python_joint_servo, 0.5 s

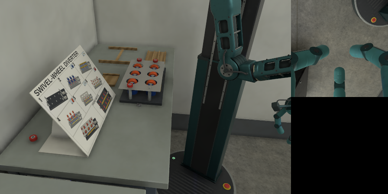R joints -80 11 109 -37 -100 -125, 206 353 126, 0 0 -100, -98 -21 0, 37, tips 0 -27 152, 23 13 152, -24 14 153. Torso joints 811. Base. Camera 936 294 632, -68 -49 -55, -59 81 1
arm.servo_j([-1.405, 0.188, 1.906, -0.653, -1.750, -2.185])
arm.gripper.move(0.037)
arm.move_thumb(0.000, -0.027, 0.152)
arm.move_index(0.023, 0.013, 0.152)
arm.move_middle(-0.024, 0.014, 0.153)
torso.move(0.811)
base.move(0.000, 0.000, 0.000)

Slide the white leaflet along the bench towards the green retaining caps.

arm.servo_j([-1.405, 0.189, 1.904, -0.653, -1.750, -2.184])
arm.move_index(0.023, 0.014, 0.152)
arm.move_middle(-0.023, 0.014, 0.153)
base.move(0.000, 0.000, -0.247)
